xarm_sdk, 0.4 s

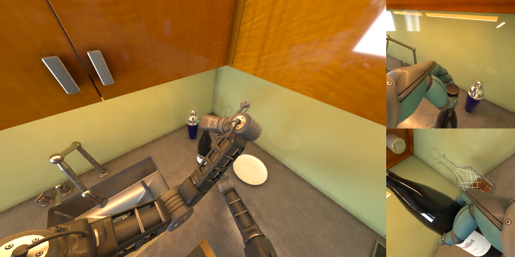R 617 273 123, -3 100 0, 100 3 1, 79, tips 15 4 124, 21 103 125, 4 93 126, -12 95 122. L 615 265 346, 55 38 -74, 46 -88 -11, 28, tips 15 -26 124, 23 -69 125, 6 -68 125, -10 -43 56. Base. Camera 225 49 741, 57 43 -70, 61 -79 0
right.set_servo_cartesian([617.1, 273.2, 122.9, 102.5, -89.6, 169.3])
right.set_gripper_position(702)
right.move_thumb(14.9, 4.1, 124.2)
right.move_index(20.8, 103.4, 124.9)
right.move_middle(3.9, 93.3, 125.7)
right.move_ring(-12.5, 95.2, 121.6)
left.set_servo_cartesian([615.0, 265.5, 345.7, -171.4, -41.2, 21.9])
left.set_gripper_position(245)
left.move_thumb(14.8, -26.0, 123.9)
left.move_index(23.2, -69.3, 125.2)
left.move_middle(6.0, -68.1, 124.9)
left.move_ring(-10.4, -43.0, 55.6)
base.move(0.0, 0.0, 0.0)

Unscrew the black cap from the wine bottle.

right.set_servo_cartesian([618.2, 273.6, 122.7, 157.6, -89.8, 114.1])
right.set_gripper_position(567)
right.move_thumb(18.8, 50.7, 114.2)
right.move_index(19.8, 85.7, 128.2)
right.move_middle(4.0, 80.1, 124.2)
right.move_ring(-12.2, 90.3, 121.8)
left.set_servo_cartesian([615.3, 265.1, 347.8, -170.6, -41.6, 28.9])
left.set_gripper_position(282)
left.move_thumb(14.8, -22.7, 123.9)
left.move_index(23.6, -72.5, 125.2)
left.move_middle(6.1, -71.3, 125.0)
left.move_ring(-10.3, -42.2, 56.2)
base.move(-0.2, 0.0, 0.0)
